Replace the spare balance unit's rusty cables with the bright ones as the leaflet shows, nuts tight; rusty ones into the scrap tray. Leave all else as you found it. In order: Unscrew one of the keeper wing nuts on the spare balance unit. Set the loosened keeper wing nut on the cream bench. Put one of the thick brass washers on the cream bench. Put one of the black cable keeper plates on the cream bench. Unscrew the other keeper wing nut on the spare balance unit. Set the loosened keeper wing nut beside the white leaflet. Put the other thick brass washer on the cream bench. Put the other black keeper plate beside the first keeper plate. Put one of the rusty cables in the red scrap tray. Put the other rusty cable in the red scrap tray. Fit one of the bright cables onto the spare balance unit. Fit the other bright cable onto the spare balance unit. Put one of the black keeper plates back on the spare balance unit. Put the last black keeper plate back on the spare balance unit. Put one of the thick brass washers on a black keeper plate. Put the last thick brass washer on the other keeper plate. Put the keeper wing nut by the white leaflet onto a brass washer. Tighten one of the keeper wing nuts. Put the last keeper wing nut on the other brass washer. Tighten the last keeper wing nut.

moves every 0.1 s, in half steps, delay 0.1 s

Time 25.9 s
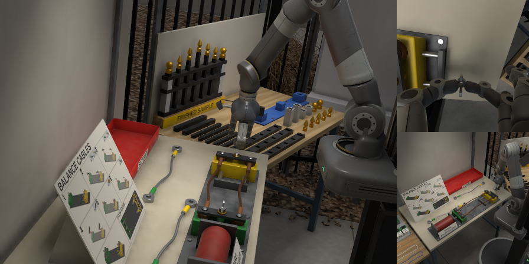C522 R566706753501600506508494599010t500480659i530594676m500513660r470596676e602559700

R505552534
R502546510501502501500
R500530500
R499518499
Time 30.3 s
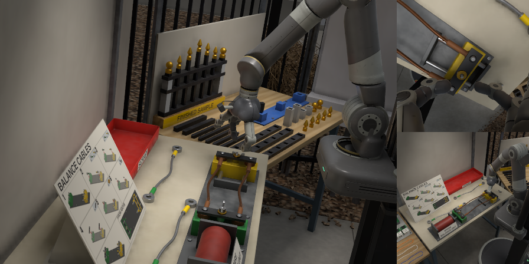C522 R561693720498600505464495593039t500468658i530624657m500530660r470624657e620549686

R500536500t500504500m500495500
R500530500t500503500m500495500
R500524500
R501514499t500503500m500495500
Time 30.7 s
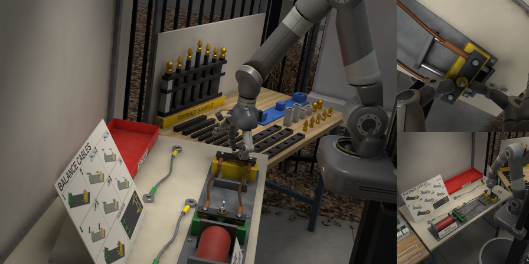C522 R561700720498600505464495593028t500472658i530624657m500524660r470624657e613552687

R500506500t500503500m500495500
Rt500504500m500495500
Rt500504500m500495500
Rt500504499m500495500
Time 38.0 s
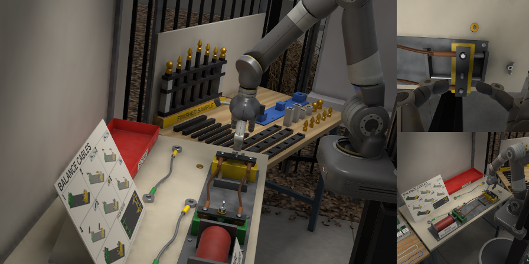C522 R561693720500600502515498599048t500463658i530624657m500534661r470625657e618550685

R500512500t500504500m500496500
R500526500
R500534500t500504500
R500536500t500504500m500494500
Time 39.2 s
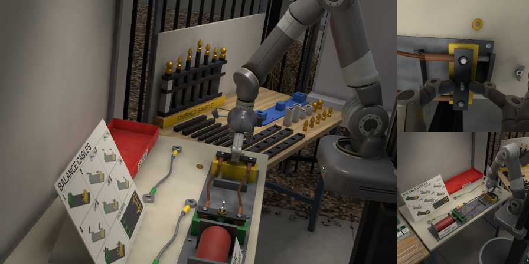C522 R561703720500600502515498599025t500473659i530624657m500521661r470625657e608554685

Ri500496504r500496503
Rt500503499i500495505m500493498
R499498499i500494505m500493498r500497503
Rt500504498i500497502m500492497r500495504
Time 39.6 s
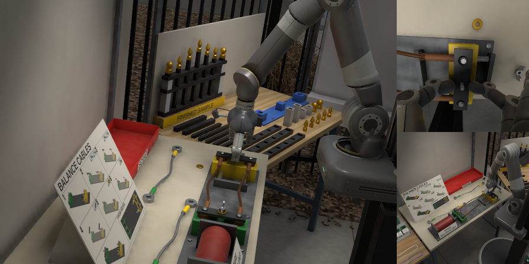C522 R561703720500600502515498599024t500473658i530622660m500521660r470621660e608554685

R500498500t500505498i500499501m500491496r500493505
Ri500496502m500490496r500495504
R500498500t500506497i500495504m500490495r500495503
R500496500i500496503m500489495r500496503
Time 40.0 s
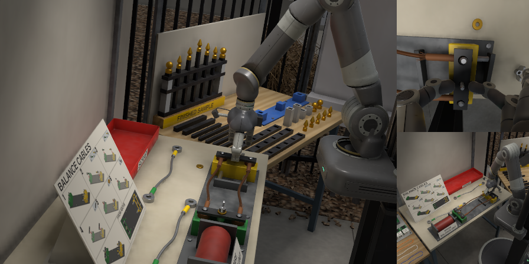C522 R561703720500600502515498599024t500473658i530618663m500520661r470615665e608554685

Rt500507496i500495503m500488494r500495503
hold
R499498499t500508496i500496503m500487493r500497502
R499496499t500509496i500497502m500486493r500497502
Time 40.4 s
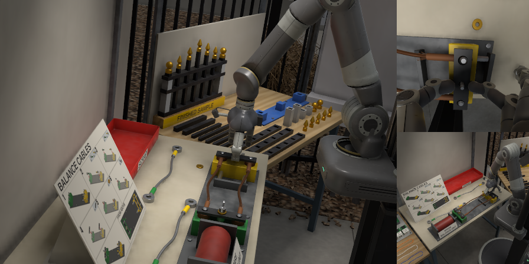C522 R561703720500600502515498599024t500473658i530610668m500520661r470610668e609554685

R500492500i500496502m500485493r500497502
R500486500
R501480499t500510495i500497502m500484491r500497502
R501476499
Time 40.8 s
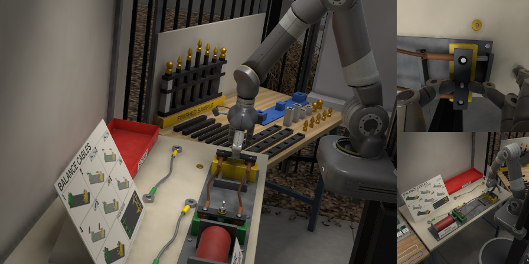C522 R561701720500600502515498599023t500473658i530606670m500520661r470607670e610553685

R500474500t500511494i500497502m500482490r500496502
R500474500
R500480500t500512494i500496502m500481489r500496502
R500486500
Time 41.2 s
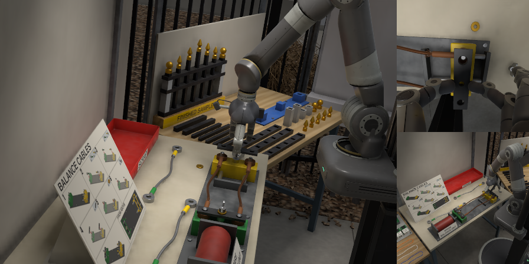C522 R561695720500600502515498599023t500473659i530604672m500520661r470603672e615551685

R500492500t500513493i500496502m500479488r500497502
hold
Rt500514493i500496502m500478487r500497502
Rt500514492r500496502
R499500501i500496502m500477486
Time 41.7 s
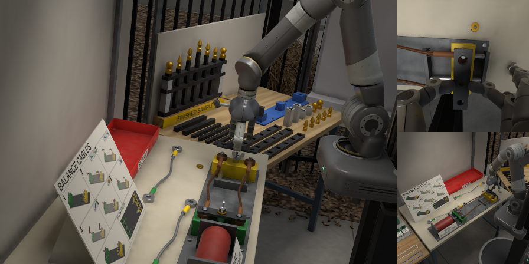C522 R561694720500600502515498599023t500473659i530600674m500520661r470600674e617550685

R492504515
R482508532r500498501
R472512550503500500500
R466518563
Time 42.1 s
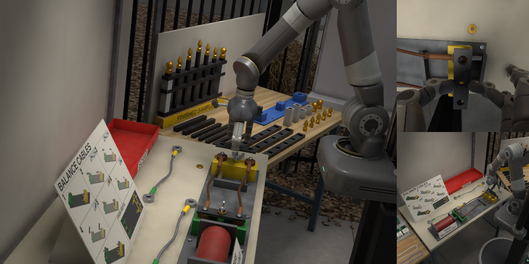C522 R559695723500600502515498599023t500473659i530596676m500520661r470597676e613552686

R458522575506500500500
R452526588506500500500
R449532591506500500500
R452540588506500500500
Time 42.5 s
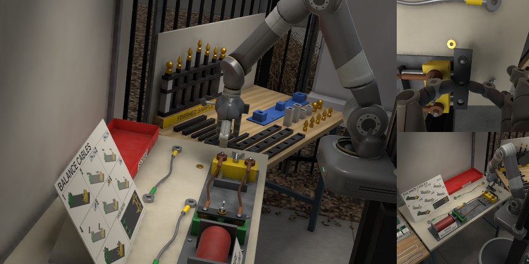C522 R551699737501600505515495599023t500473659i530596676m500520661r470596676e599559691

R463552566504500501500
R477562541504500501500
R490558520
R496548507
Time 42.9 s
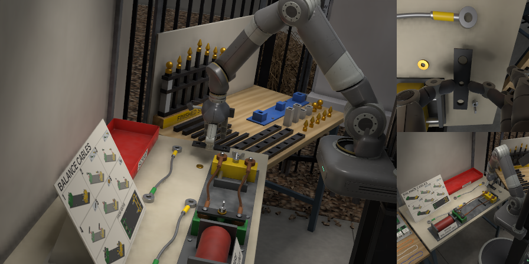C522 R541712755503600508515492598023t500473659i530596676m500520661r470596676e584571699

R499530501
R500516500
R501506499
hold
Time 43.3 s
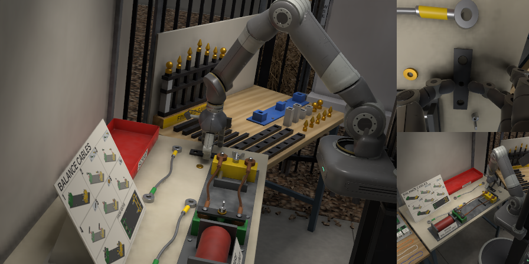C522 R540720756502600508516492598023t500473659i530596676m500520661r470595676e580575702

hold
R500500500t500511494i500499500m500482490r500499500
Rt500504498m500494497
Rt500499500i500501500m500501500r500501500
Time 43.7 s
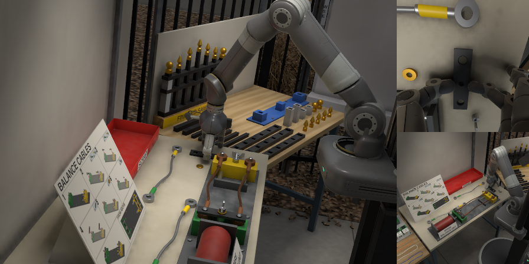C522 R540720756502600508516491598023t500473659i530595676m500520661r470595676e580575702

Rt500497500i500501500m500502500r500501500
Rt500496500m500504500
Rt500494500i500505498m500508500r500505498
Rt500489502i500516491m500515501r500516491
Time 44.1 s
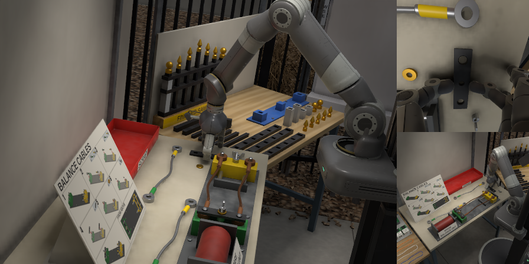C522 R540720756502600509516491598027t500472659i530596676m500522661r470596676e580575702

Rt500487509i500520488m500521513r500521487
Rt500482517i500520486m500516515r500518487
Ri500514490r500512491
Rt500487512i500509493m500505506r500509493
